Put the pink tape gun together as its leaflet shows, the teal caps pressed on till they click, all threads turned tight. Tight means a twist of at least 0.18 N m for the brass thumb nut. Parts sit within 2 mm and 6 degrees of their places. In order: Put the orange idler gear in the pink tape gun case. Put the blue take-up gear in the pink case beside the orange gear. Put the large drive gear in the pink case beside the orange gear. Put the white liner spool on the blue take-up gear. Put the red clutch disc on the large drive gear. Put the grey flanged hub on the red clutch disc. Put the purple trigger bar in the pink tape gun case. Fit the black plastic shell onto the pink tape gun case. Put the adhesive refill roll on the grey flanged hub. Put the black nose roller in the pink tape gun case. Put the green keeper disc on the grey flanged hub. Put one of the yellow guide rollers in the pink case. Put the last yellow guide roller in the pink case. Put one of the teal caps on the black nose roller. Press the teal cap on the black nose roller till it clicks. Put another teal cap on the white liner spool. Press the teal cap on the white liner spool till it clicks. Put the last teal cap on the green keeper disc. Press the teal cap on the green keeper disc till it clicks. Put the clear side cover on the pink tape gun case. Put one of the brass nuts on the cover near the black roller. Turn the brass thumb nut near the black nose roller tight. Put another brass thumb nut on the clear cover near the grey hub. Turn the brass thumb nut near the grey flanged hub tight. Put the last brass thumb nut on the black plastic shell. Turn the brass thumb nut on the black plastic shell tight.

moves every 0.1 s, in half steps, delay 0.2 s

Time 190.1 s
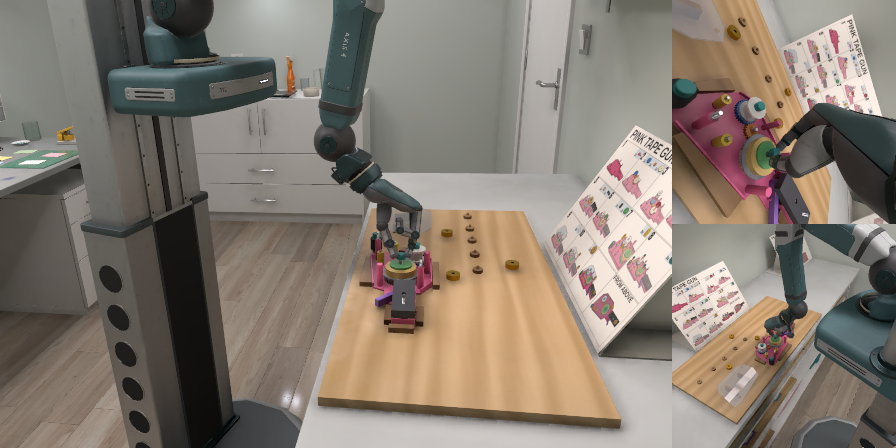C521 R526604484502595469600500507004t515533624i516559626m507545563e506465491

Rt502508498i501492497
R500502500
hold
hold
Rt502506498i501494498
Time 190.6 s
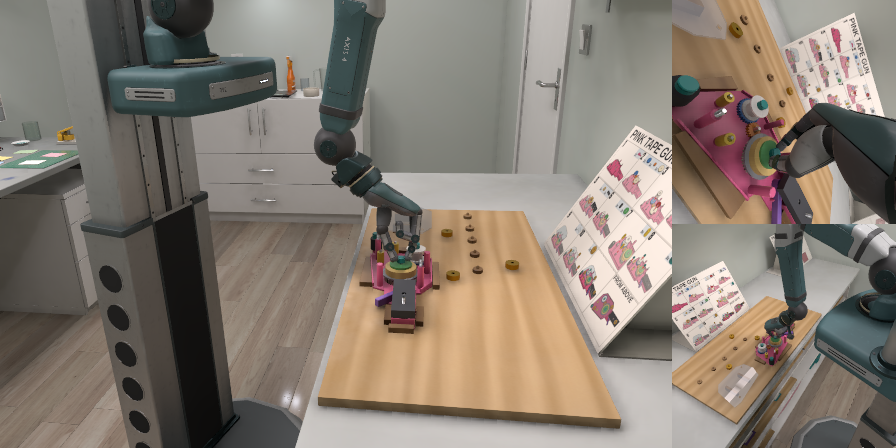C521 R526606483502595469600500507004t515533624i516559626m507545563e507467491

Rt500502500i500498500
Rt500499500i500501500
Rt500497500i500503500
Rt500495500i500505500
Rt500494500i499507500m500498503
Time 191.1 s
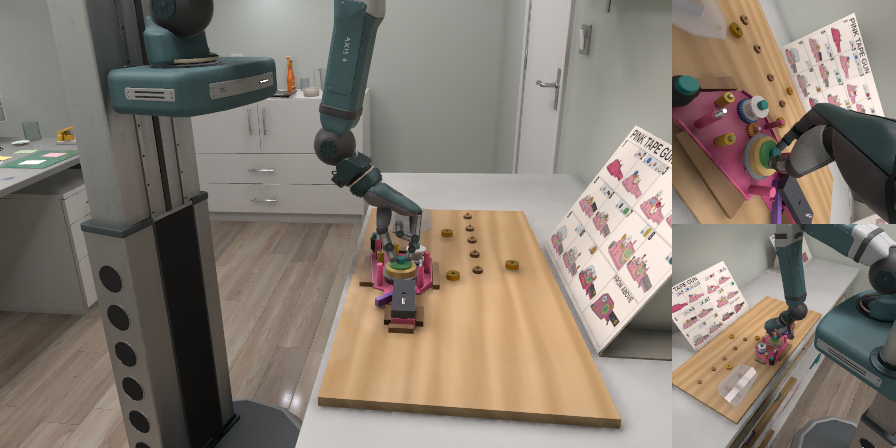C521 R526606484502595469600500507006t515532625i516560626m507545563e507467491

Rt500497500i499505500m500498505
Rm500499507
hold
hold
Rm499500502
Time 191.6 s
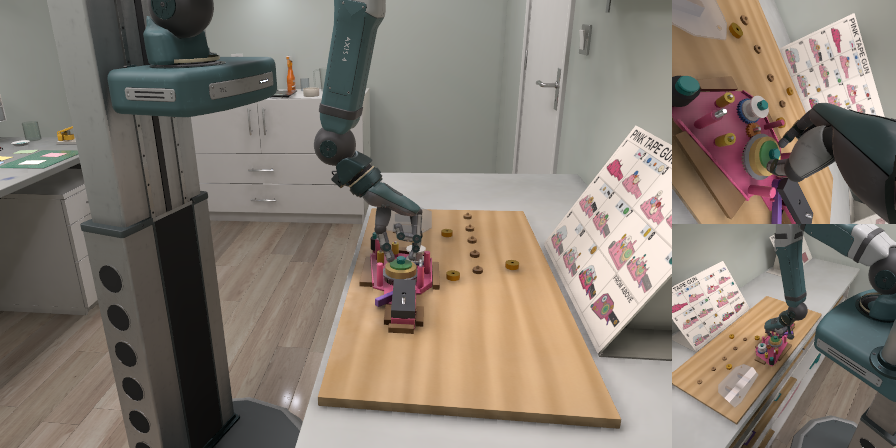C521 R526606484502595469600500507013t515527625i515567626m507543569e507467491

R500494500504504498500i500499500m499500502
R501490497508512498500
R501490497514520498500m500500502
R500494496519526498500m500500502
R500496496521528497500
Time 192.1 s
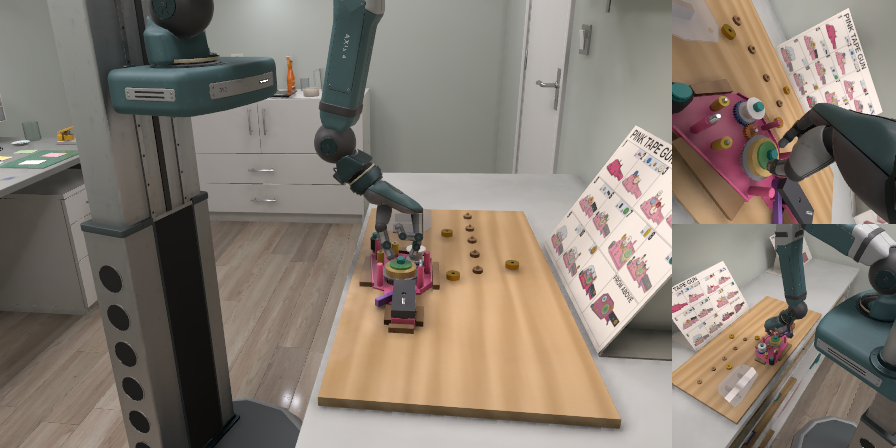C521 R526604483501596473600499501013t515527625i515567626m506543572e506466491

R500496496522530496500m500501502
R500496496522530496500
R500496496521530497500
R498498496517524499500
R499498498513518498500
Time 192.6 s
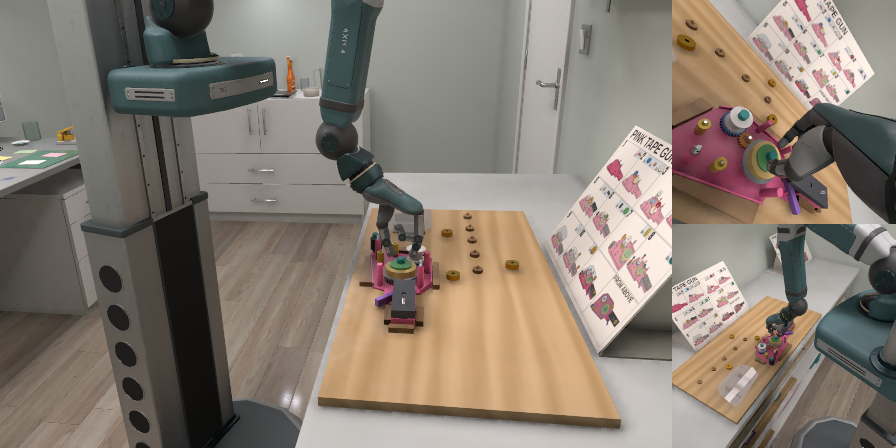C521 R526603483500600492597498474013t515527625i515566626m506544574e505463489

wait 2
R499500498500500500500
hold
Rt500506500i501493500
hold
Ri501493500
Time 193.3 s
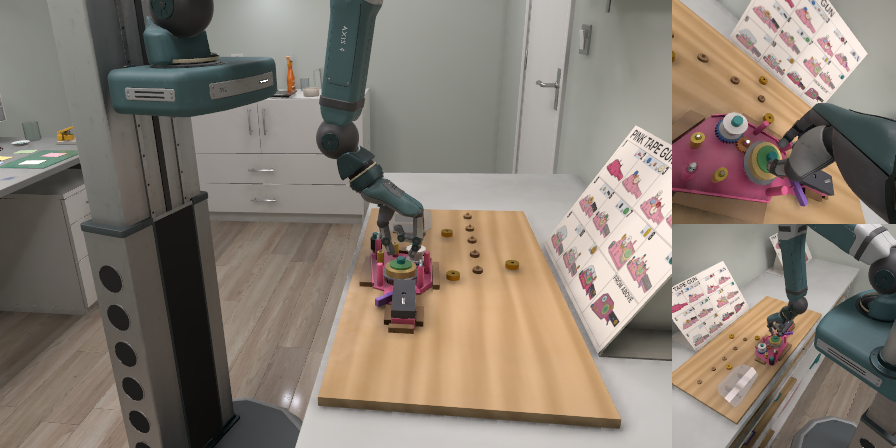C521 R526603483500600500593500464013t515527625i515566626m506544574e504463488

Rt500505500i501493500
Rt500505500i501493500
Rt500505500i501493500
Rt500505500i500494499
Rt500505500i500496499
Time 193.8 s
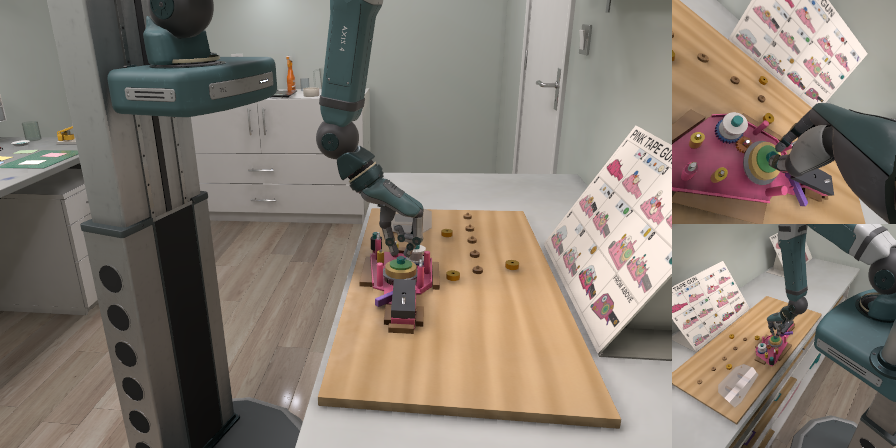C521 R526603483500600500593500464000t515535625i516556626m506544575e504463488

R500502500t500505500
R500506500t500504499i501496499m500500499
R499510498t500505498i501495498m500500497
R499514498
R499518498t500506498i501492497m500500497
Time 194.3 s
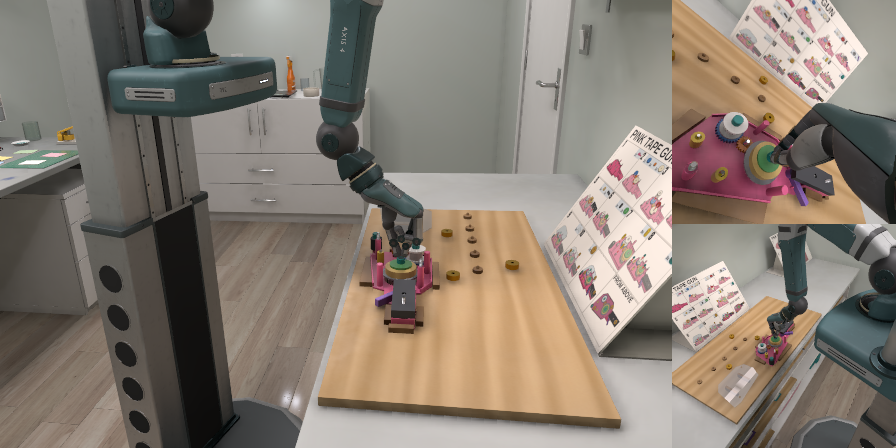C521 R526604483500600500593500464000t515540625i517552626m506544574e504463488

R500524500t501510497i502488496m500500497
R500530500t501511496i502487495m500500497
R497530499m500500497
Rm500500497
Rm500500497
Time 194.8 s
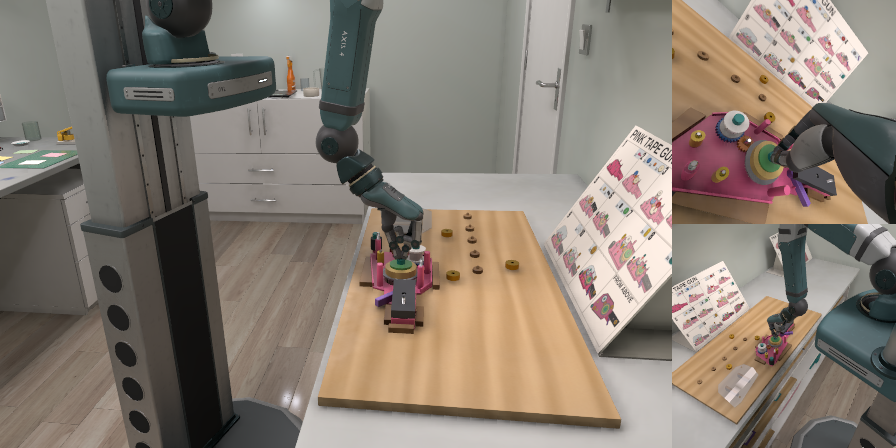C521 R526605483501600500593499464000t515540624i517550625m506544570e505465488

hold
Rm500500497
hold
R497528499m500500498
R497520499t501506498i501494498m500500501
R497512499t500496500i499506500m500500506
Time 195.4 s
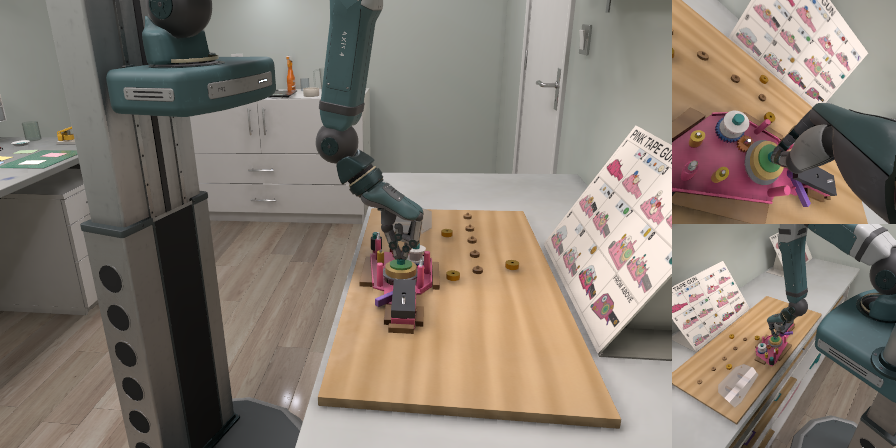C521 R526605483501600500593499464000t515540624i517550625m506544564e505465487

R497504499t500489500i498517501m500498508
R497498499t500488500i498516500m500499508
R499496498t500487501i498516500m500500502
Rt500494501i499506500m500500502
R500502500t500499500i500501500m500501502
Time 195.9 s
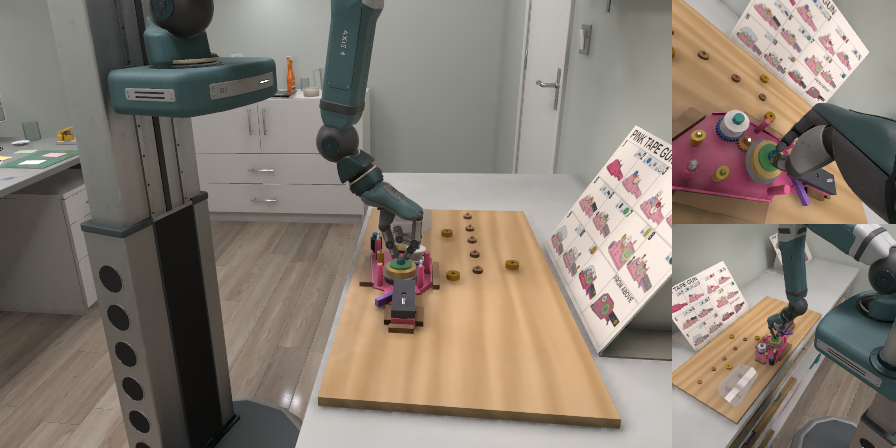C521 R526605483500600500593500464005t515533624i515562626m506543572e504464488

R499508503t500501500i500498500
R499512503
R498512501t500501500
R498508501i500499500
hold
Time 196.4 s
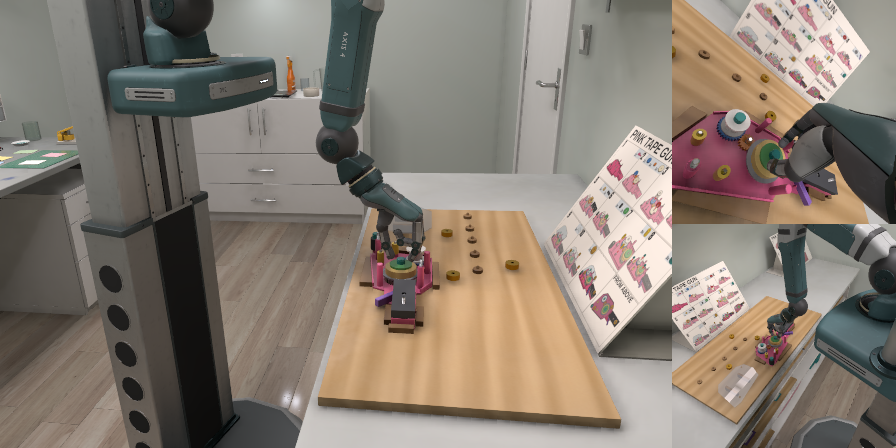C521 R526606483500600500593500464012t515528624i515566625m506544574e505465487

hold
Rt500504500i500495500
hold
Rt500504500i501495500
Rt500504500i501495500
Rt500504500i500499500
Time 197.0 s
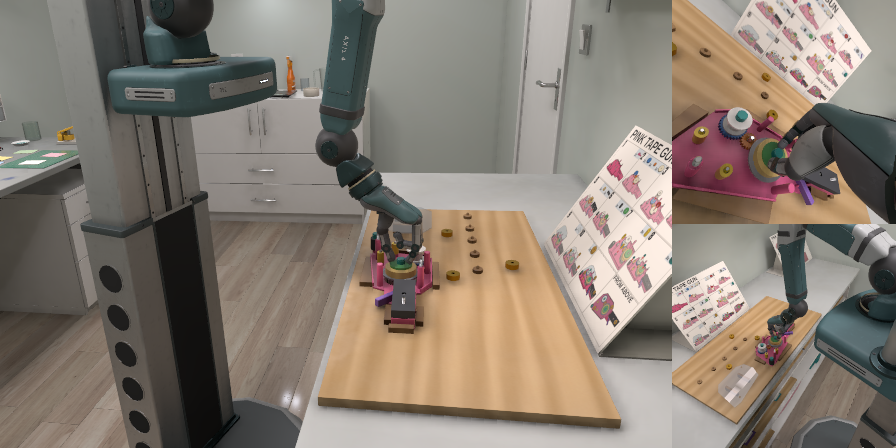C521 R526607483500600500593500464008t515531624i515562625m506544574e505466487

R499500498t500504500
Rt500502499i500495498m500500499
Rt500502499m500500497
Rt500503499i501493499
R500498500t500504499i501494499m500500497
R500494500m500500497
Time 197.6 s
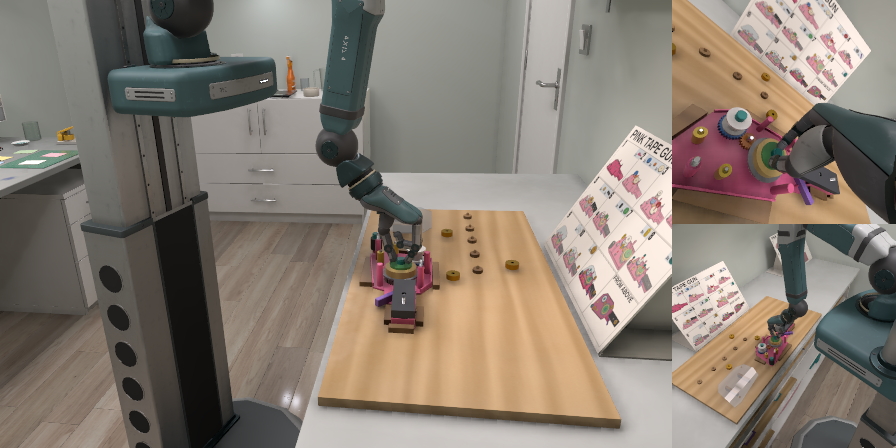C521 R526607483500600500593500464004t515533624i516560625m506544573e505466487

Rm500500497
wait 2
Rt500502499i500497499
Rt500501500i499500500m500500501
Rt500498500i500502500
Rt500496500i500504500
Rt500497500
Rt500499500
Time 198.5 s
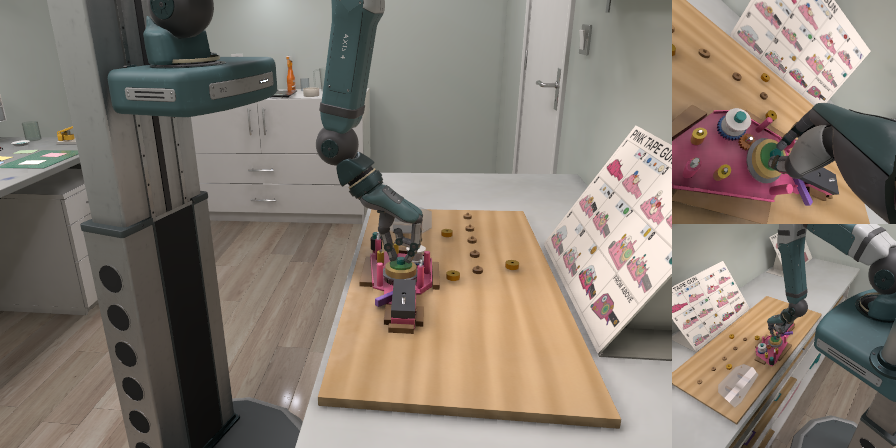C521 R526606483500600500593500464005t515532625i515561626m507544570e505465487

Rm500500502
hold
R500494500m500500502
R498484501i500499500m500500502
R501474511502500499500
R506468531504498498500m500500502
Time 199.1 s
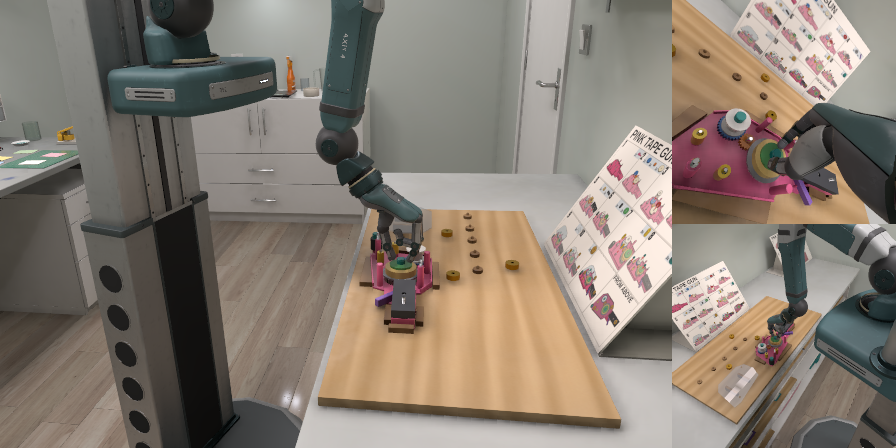C521 R526605483500600500593500464009t515530624i515564626m507544572e505465487

R507468552505494497500
R510472568507492497500
R509484566507494497500
R509500551507496497500
R505506533
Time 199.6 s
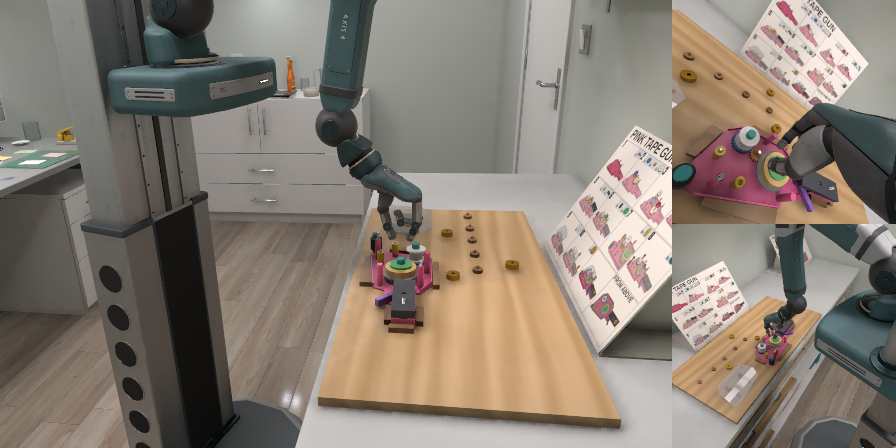C521 R527598493502600504594499467009t515530624i516563626m507544574e504458495

R503504516502498499500
R500502504
hold
R500500500
Rt500498500i499504500m500500501
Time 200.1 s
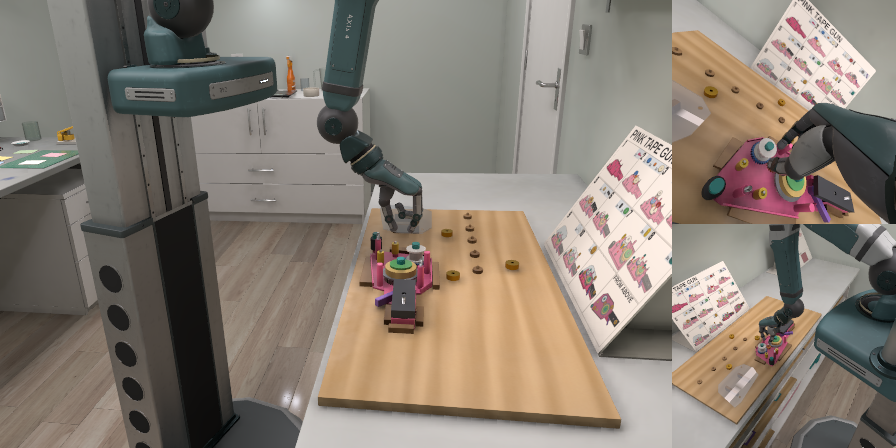C521 R528598500503600507595499470009t515530624i516563626m507544574e506458500

Rt499483502i499519500m499504513
Rt499460498i499545493m497524533
Rt500444488i501556485m495564538
Rt499452484i503547482m498575523
Rt500469482i506526486m500557504
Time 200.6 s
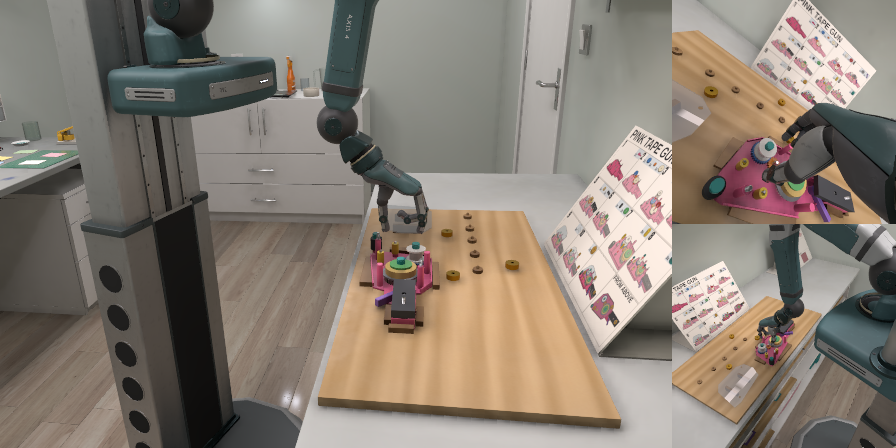C521 R528598500503600507595499470053t514506626i514593624m505554598e506458500

Rt501487490i506511493m502527495
Rt501495494m501515494
Rt501498498
R502502514502498499500t500507506i500488509m500498503
R506506541505496497500t500511509i500490508m500492507
